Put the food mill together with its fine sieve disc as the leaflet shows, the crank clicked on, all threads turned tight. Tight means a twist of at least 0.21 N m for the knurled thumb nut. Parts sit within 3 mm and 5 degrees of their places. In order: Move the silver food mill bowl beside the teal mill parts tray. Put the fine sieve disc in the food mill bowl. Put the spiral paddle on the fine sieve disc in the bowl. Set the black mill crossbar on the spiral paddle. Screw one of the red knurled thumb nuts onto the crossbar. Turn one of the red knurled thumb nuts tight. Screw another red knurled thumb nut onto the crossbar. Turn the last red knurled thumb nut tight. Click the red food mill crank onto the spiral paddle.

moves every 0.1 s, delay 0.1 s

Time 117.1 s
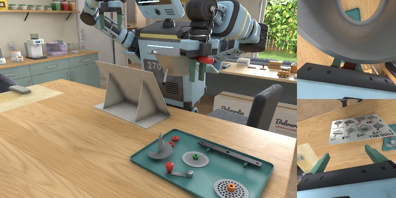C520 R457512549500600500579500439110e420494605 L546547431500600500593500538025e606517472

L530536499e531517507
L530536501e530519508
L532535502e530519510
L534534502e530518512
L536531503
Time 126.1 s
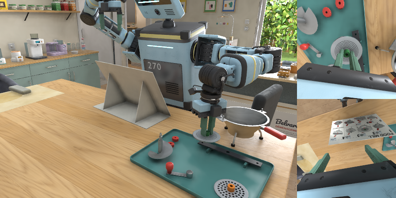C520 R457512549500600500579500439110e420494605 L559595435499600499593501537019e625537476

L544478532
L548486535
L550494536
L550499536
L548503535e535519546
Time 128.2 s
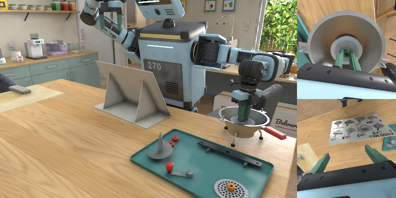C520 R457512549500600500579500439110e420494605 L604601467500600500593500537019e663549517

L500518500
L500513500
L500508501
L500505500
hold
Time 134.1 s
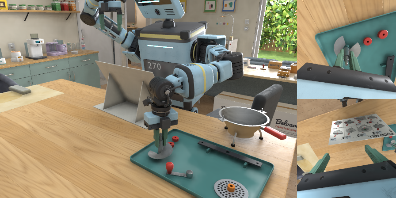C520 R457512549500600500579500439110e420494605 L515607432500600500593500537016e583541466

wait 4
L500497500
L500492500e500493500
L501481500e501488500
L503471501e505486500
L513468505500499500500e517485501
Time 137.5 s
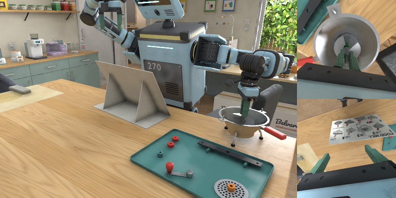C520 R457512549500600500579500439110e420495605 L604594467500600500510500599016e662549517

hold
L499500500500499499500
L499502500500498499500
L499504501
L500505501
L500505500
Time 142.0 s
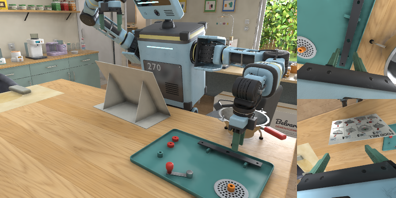C520 R457512549499600500579500439110e420495605 L583607426500600501564499577041e635541482

hold
hold
hold
hold
L500502500
L500505500
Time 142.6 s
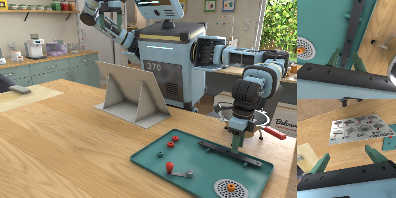C520 R457512549500600500579500439110e420495605 L583608425500600500564500577041e635542482

L500511501
L500515501
L501515501
L501511500
L500506500
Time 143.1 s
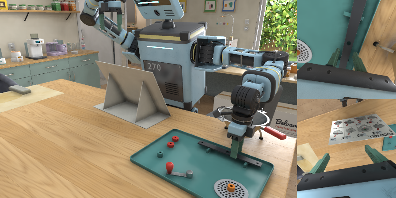C520 R457512549500600500579500439110e420495605 L583614426500600500564500577041e634543481

hold
hold
L500500500499500500460
hold
hold
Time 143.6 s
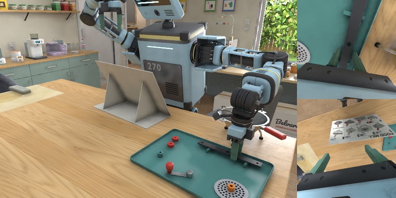C520 R457512549500600500579500439110e420495605 L583615426500600499564501577025e634543482

hold
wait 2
L500497500
L500493500
L500483499
L500472499501502500500
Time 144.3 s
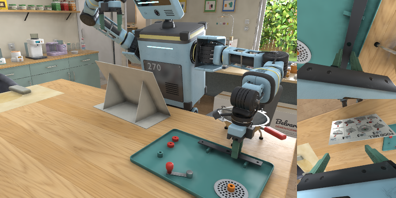C520 R457512549500600500579500439110e420495605 L584614426500600499564501577024e635543482

L500461500501510500500
L499455501500521500500
L500458503500532500500
L502464506501541500500
L504472512501544500500
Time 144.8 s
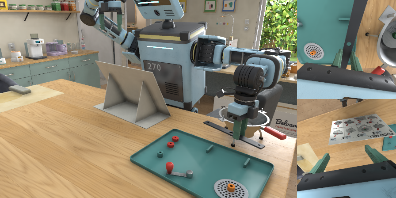C520 R457512549500600500579500439110e420495605 L584594426500600499584501554024e636540483

L506478518500544500500
L509487524500544500500
L511493529501545500500
L511497531501546500500
L511498531501546500500
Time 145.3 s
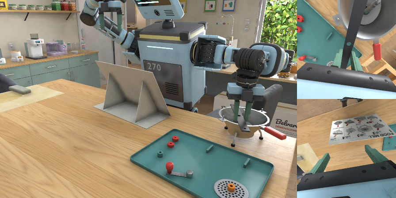C520 R457512549500600500579500439110e420495605 L588583437500600500596500474024e643540489

L511499531501545500500
L511499532501543500500
Re499500500 L512500536501535500500e518509524
L513501536501525500500e519510526
L510502529500514500500e515510522
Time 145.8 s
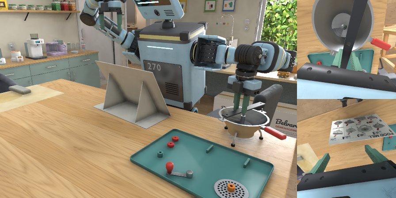C520 R457512549500600500579500439110e420495605 L594583455500600500548500412024e654543501

L507503520
L503505510501500500500
L501503503
hold
hold
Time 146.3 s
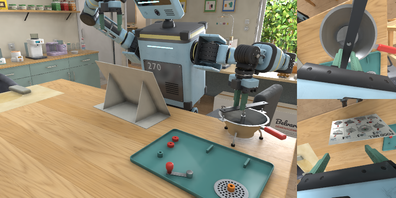C520 R457512549500600500579500439110e420495605 L597585464500600500537500407024e658546508

hold
L500501500
L499503500500499500500
L499504500
L499505500500499500500
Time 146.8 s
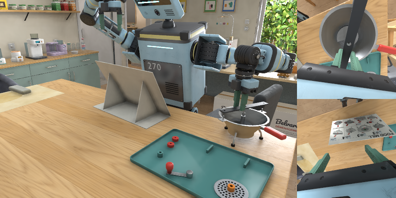C520 R457512549500600500579500439110e420495605 L597585465500600500538500407024e658546508

L500505501
L500505500
L500505500
L500506500
L500506500
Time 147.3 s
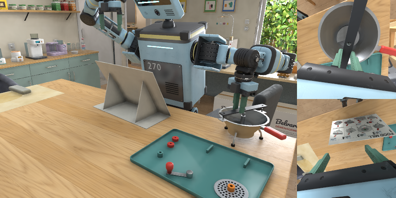C520 R457512549500600500579500439110e420495605 L597588465500600500538500408024e659546509

L500505500
L500505500
L500506500
L500506500
L500505500
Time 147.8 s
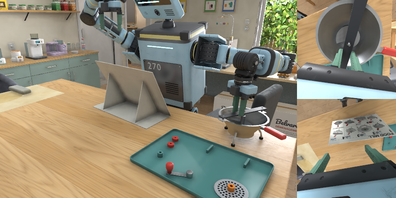C520 R457512549500600500579500439110e420495605 L597591465500600500538500408024e659546509

L500505500
L500506501
L500506501
L500500500
hold
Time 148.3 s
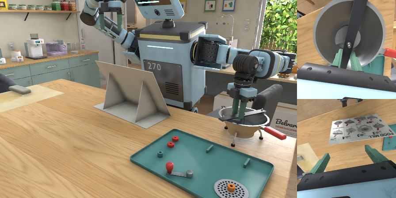C520 R457512549500600500579500439110e420495605 L597594465500600500538500408024e659546510

hold
hold
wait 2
L500500500500500500515
hold
hold
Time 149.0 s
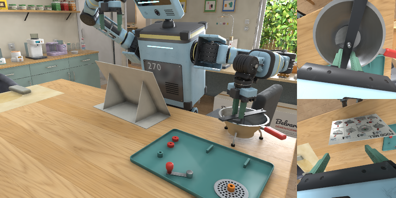C520 R457512549500600500579500439110e420495605 L597594465500600500538500408027e659546510

hold
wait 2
L500497500
L499492500
L495481500
L489473499500499500500
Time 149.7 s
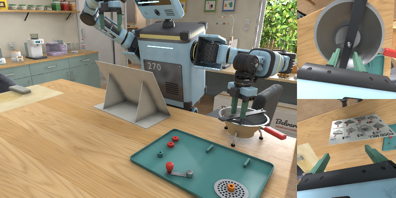C520 R457512549500600500579500439110e420495605 L597592465500600500538500408039e659546509

L475477498500494500500
L461486496500487500500
L453498495500478500500
L449506495500470500503
L450511496500466500500
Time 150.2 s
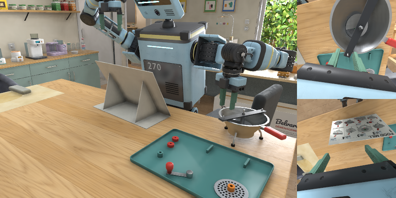C520 R457512549499600500579500439110e420495605 L581583463500600500555500417039e650542496

L452514496500464500500
L454518496500463500500e463494471
L455521496500464500500e462494474
L456524496499464500500e462497477
L457527496499465500500
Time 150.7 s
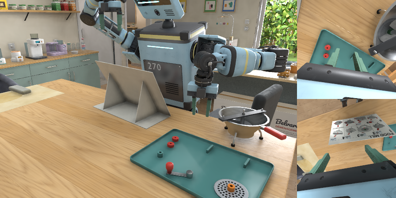C520 R457512549499600500579500439110e420495605 L555591461500600500595500468042e630538479

L459529496499473500500
L461531497500481501500
L472528498500489501500
L484521498
L494512499
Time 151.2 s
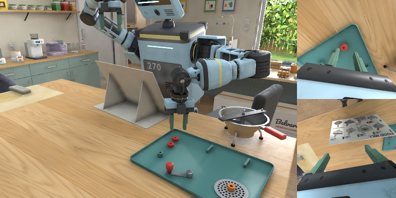C520 R457512549500600500579500439110e420495605 L534607459501600501599499513042e609541469

L499506500
hold
hold
hold
L500502500
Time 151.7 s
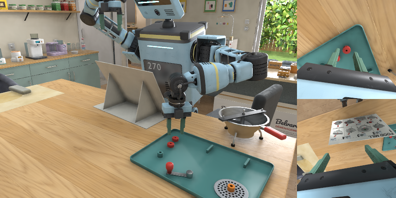C520 R457512549500600500579500439110e420495605 L532610459500600500599500513042e608542469

L500505500
L501512500
L501517499e498503499
L500516499
L500511500
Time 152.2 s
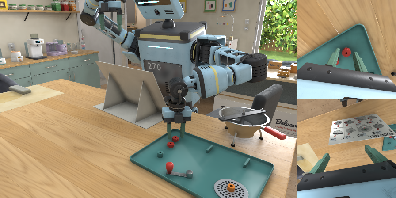C520 R457512549500600500579500439110e420495605 L533616459500600500599500513042e607544469

L500506500
hold
L500501500
L500501500499500500474
hold
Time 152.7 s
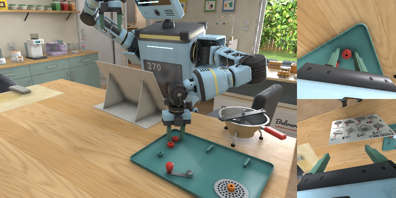C520 R457512549500600500579500439110e420495605 L532618459500600500599500513042e606545468

hold
hold
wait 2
L500497500
L501493500
L504482500500499500500
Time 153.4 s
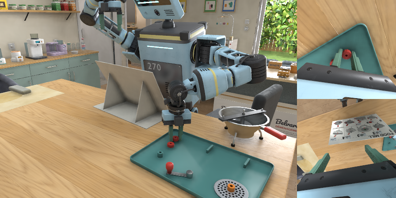C520 R457512549500600500579500439110e420495605 L532618459500600499599500513026e607545469

L509472499501496500500
L519465499500487500500
L529465500500476499500
L533467499501468500500
L534471499501464500500e532491515
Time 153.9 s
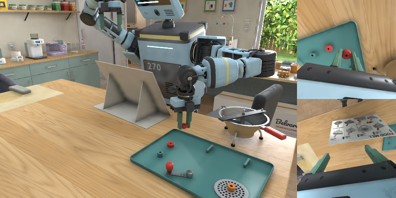C520 R457512549500600500579500439110e420495605 L544600458500600500590500544026e620539473

L535473499500461499500
L536474499500461499500
L537476499500462499500
L539478499501464500500
L541485499500470500500
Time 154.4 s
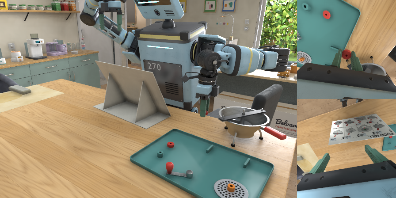C520 R457512549500600500579500439110e420495605 L564586458500600500538500593026e637538484

L541493499500479499500
L533500499500489499500
L521506500
L509507500
L502504499500500500500
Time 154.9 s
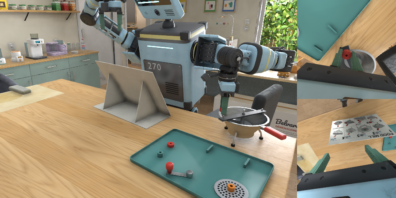C520 R457512549500600500579500439110e420495605 L579586458500600500519500598026e647541492

L500502499
L500501500
hold
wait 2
L501501500
L502502499
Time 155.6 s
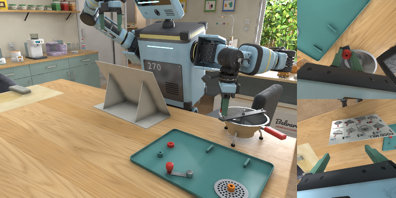C520 R457512549500600500579500439110e420495605 L579587458500600500519500598026e647541493

L502504499
L501505500
L500506500
L500506500
L500506500
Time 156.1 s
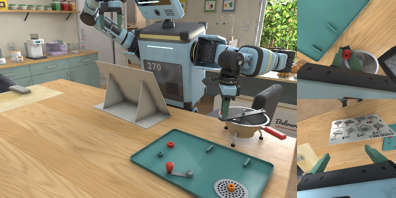C520 R457512549500600500579500439110e420495605 L580589457500600500519500598026e648541493

L500506500
L500500500
hold
hold
hold
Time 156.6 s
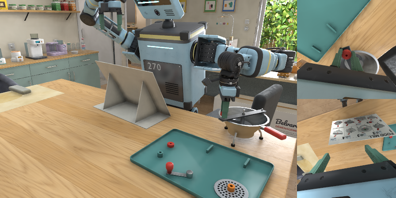C520 R457512549500600500579500439110e420495605 L580590458500600500519500598026e648542493

hold
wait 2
L501501500
L501501500500506500500
L501501500500521500500
L501501499500534500500
